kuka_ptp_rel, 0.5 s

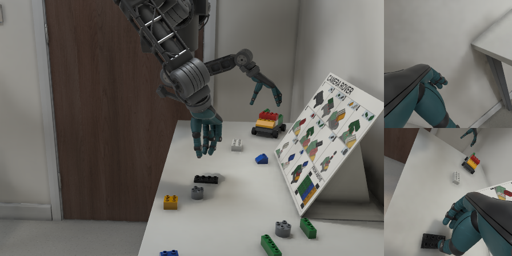R joints 37 120 -86 111 147 -44 -120, 208 -556 82, 3 -15 -99, 32 94 -13, 30, tips 15 24 124, 23 69 125, 6 70 125, -10 40 66. L joints -27 11 -4 139 1 -74 11, 360 232 41, 1 0 -100, -100 0 -1, 96, tips 15 12 123, 21 -106 124, 4 -106 125, -13 -107 122. Torso joints 305. Base. Camera 359 -1556 449, -17 94 -29, 98 18 1

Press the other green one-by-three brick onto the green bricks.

R: PTP_REL {A1 15.84, A2 -6.85, A3 -8.51, A4 -17.42, A5 0.52, A6 -0.08, A7 10.21}
R: GRIP(30.1)
L: PTP_REL {A1 0.10, A2 -0.01, A3 -0.01, A4 0.09, A5 0.01, A6 -0.18, A7 0.00}
SET_torso({t1 -0.9})
